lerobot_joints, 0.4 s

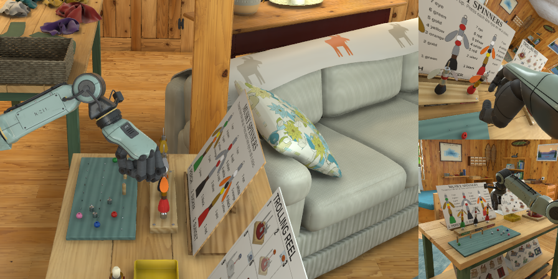R joints 15 24 93 -23 -85 34, 682 -226 1014, 3 -3 -100, 60 -80 4, 13, tips 22 34 129, 23 79 130, 8 52 89, -13 48 79. Torso joints 755. Camera 199 -1578 1865, 39 80 -45, 91 -42 5
{"j1.pos": 14.8, "j2.pos": 24.3, "j3.pos": 93.1, "j4.pos": -22.9, "j5.pos": -84.9, "j6.pos": 34.1, "grip.pos": 11, "thumb_x.pos": 22.1, "thumb_y.pos": 33.6, "thumb_z.pos": 128.8, "index_x.pos": 23.3, "index_y.pos": 78.8, "index_z.pos": 130.4, "middle_x.pos": 8.2, "middle_y.pos": 52.3, "middle_z.pos": 89.2, "ring_x.pos": -13.2, "ring_y.pos": 48.2, "ring_z.pos": 79.3, "t1.pos": 755.3}

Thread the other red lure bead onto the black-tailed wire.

{"j1.pos": 9.6, "j2.pos": 21.8, "j3.pos": 89.6, "j4.pos": -32.3, "j5.pos": -90.5, "j6.pos": 53.8, "grip.pos": 11, "thumb_x.pos": 22.1, "thumb_y.pos": 33.3, "thumb_z.pos": 128.8, "index_x.pos": 23.1, "index_y.pos": 78.6, "index_z.pos": 130.9, "middle_x.pos": 8.2, "middle_y.pos": 52.4, "middle_z.pos": 89.0, "ring_x.pos": -13.2, "ring_y.pos": 48.2, "ring_z.pos": 79.4, "t1.pos": 755.2}
